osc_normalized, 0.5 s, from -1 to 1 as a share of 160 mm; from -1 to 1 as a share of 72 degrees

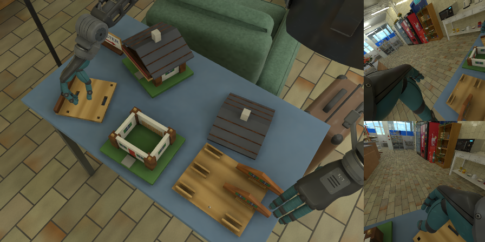R 603 -573 127, 25 43 -87, 80 -60 -7, 28, tips 15 25 124, 21 69 125, 4 68 125, -13 69 122. L 577 103 307, 3 -8 -100, -90 44 -6, 96, tips 15 12 123, 21 -106 124, 4 -106 125, -13 -107 122. Base. Camera 878 11 960, -41 -28 -87, -58 82 1

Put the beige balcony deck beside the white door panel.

[-0.072, -0.663, -0.175, -0.019, 0.048, -0.268, 0.41, 0.000, 0.000, 0.000, 0.000, 0.000, 0.000, 0.000, 0.000, 0.000, 0.000, 0.000, 0.000, 0.000, 0.000, 0.000, 0.000, 0.000, 0.000, -1.00, 0.000, 0.000, 0.000, 0.000, 0.000, 0.000, 0.000, 0.000, 0.000, 0.000, 0.000, 0.000, 0.000, 0.000, 0.000]
